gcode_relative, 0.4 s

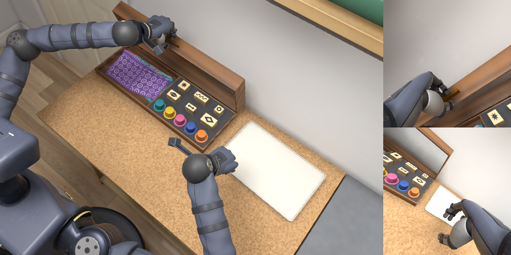R 442 -337 143, 0 0 -100, 98 -18 0, 37, tips 15 20 125, 24 73 125, 6 73 126, -10 40 66, -21 39 59. L 701 22 246, 34 -3 -94, -94 8 -34, 5, tips 15 -32 124, 16 -61 125, 6 -44 75, -10 -40 66, -21 -39 59. Base. Camera 55 -492 1081, 43 27 -86, 57 -82 2

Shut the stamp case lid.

T2 G91 G1 X-13.3 Y0.8 Z-3.0 A-0.7 B-3.7 C-0.4 S3.8
